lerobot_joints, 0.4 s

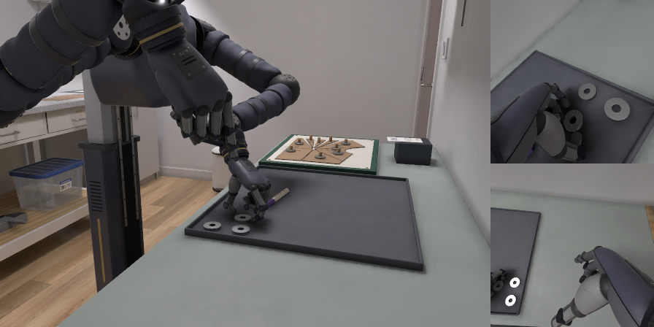R joints 10 68 19 100 84 -101 35, 426 -456 254, -26 48 -84, 88 -23 -41, 72, tips 15 -12 123, 15 106 124, 6 44 75, -10 40 66, -21 39 60. L joints 64 -2 -106 97 24 -69 96, 383 -187 10, -7 -16 -98, -92 39 0, 30, tips 16 -15 108, 16 -78 108, 7 -43 74, -10 -40 66, -22 -39 60. Torso joints 714. Base. Camera 687 -977 363, -34 90 -26, 94 35 0
{"right_j1.pos": 10.2, "right_j2.pos": 67.7, "right_j3.pos": 18.7, "right_j4.pos": 100.3, "right_j5.pos": 83.7, "right_j6.pos": -101.0, "right_j7.pos": 34.6, "right_grip.pos": 75, "right_thumb_x.pos": 15.1, "right_thumb_y.pos": -12.3, "right_thumb_z.pos": 123.0, "right_index_x.pos": 15.4, "right_index_y.pos": 105.6, "right_index_z.pos": 123.8, "right_middle_x.pos": 6.0, "right_middle_y.pos": 43.7, "right_middle_z.pos": 74.6, "right_ring_x.pos": -9.7, "right_ring_y.pos": 39.8, "right_ring_z.pos": 66.2, "right_little_x.pos": -21.5, "right_little_y.pos": 39.0, "right_little_z.pos": 59.9, "left_j1.pos": 63.8, "left_j2.pos": -1.5, "left_j3.pos": -105.6, "left_j4.pos": 96.5, "left_j5.pos": 23.6, "left_j6.pos": -68.7, "left_j7.pos": 95.5, "left_grip.pos": 32, "left_thumb_x.pos": 15.7, "left_thumb_y.pos": -15.3, "left_thumb_z.pos": 107.8, "left_index_x.pos": 15.8, "left_index_y.pos": -78.3, "left_index_z.pos": 108.2, "left_middle_x.pos": 6.6, "left_middle_y.pos": -43.3, "left_middle_z.pos": 74.0, "left_ring_x.pos": -9.7, "left_ring_y.pos": -40.2, "left_ring_z.pos": 66.0, "left_little_x.pos": -21.6, "left_little_y.pos": -39.0, "left_little_z.pos": 59.8, "t1.pos": 713.8, "forward.pos": 0.0, "left.pos": 0.0, "turn_left.pos": 0.0}

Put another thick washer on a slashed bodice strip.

{"right_j1.pos": 10.4, "right_j2.pos": 67.8, "right_j3.pos": 18.5, "right_j4.pos": 100.2, "right_j5.pos": 83.7, "right_j6.pos": -100.9, "right_j7.pos": 34.6, "right_grip.pos": 75, "right_thumb_x.pos": 14.9, "right_thumb_y.pos": -12.0, "right_thumb_z.pos": 123.1, "right_index_x.pos": 15.4, "right_index_y.pos": 105.7, "right_index_z.pos": 124.1, "right_middle_x.pos": 5.9, "right_middle_y.pos": 43.4, "right_middle_z.pos": 74.6, "right_ring_x.pos": -9.8, "right_ring_y.pos": 39.8, "right_ring_z.pos": 66.1, "right_little_x.pos": -21.3, "right_little_y.pos": 39.0, "right_little_z.pos": 59.8, "left_j1.pos": 60.8, "left_j2.pos": -1.0, "left_j3.pos": -104.0, "left_j4.pos": 95.5, "left_j5.pos": 21.7, "left_j6.pos": -68.7, "left_j7.pos": 93.3, "left_grip.pos": 32, "left_thumb_x.pos": 15.6, "left_thumb_y.pos": -15.3, "left_thumb_z.pos": 107.9, "left_index_x.pos": 15.3, "left_index_y.pos": -77.9, "left_index_z.pos": 108.0, "left_middle_x.pos": 6.6, "left_middle_y.pos": -43.3, "left_middle_z.pos": 74.1, "left_ring_x.pos": -9.7, "left_ring_y.pos": -40.2, "left_ring_z.pos": 66.0, "left_little_x.pos": -21.5, "left_little_y.pos": -39.1, "left_little_z.pos": 60.0, "t1.pos": 713.7, "forward.pos": 0.0, "left.pos": 0.1, "turn_left.pos": 0.0}
